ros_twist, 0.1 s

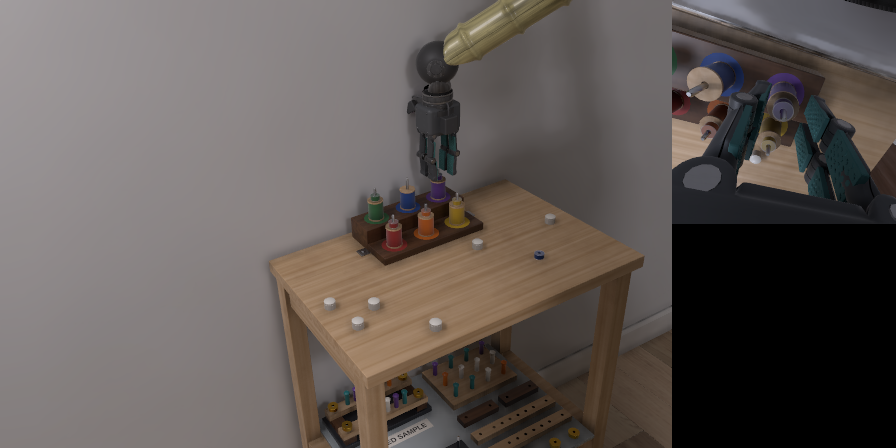R 858 -111 124, 0 0 -100, -23 -97 0, 36. Base. Camera -37 897 776, 68 -54 -50, -66 -75 -8

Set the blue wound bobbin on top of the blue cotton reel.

twist: {linear: {x: -0.082, y: 0.003, z: 0.135}, angular: {x: 0.00, y: 0.00, z: 0.00}}
gripper: {position: 0.036}
cmd_vel: {linear: {x: 0.000, y: 0.000}, angular: {z: 0.00}}
